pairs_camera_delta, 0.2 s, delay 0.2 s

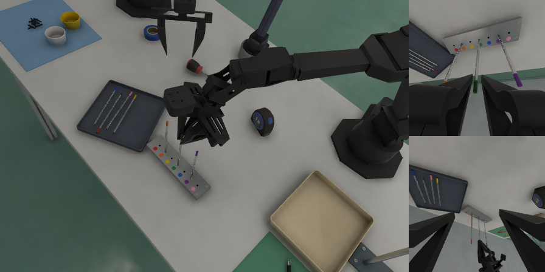R -64 -222 780, -8 90 42, 99 2 15, 66. L -51 6 661, -56 59 58, 43 81 -40, 13. Camera 713, 14 -53 -84

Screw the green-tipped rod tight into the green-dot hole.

R: position x=+0 y=+0 z=+0 | L: position x=-5 y=+10 z=+12 rotation rx=+4.2 ry=-19.9 rz=-35.1 grip=+1
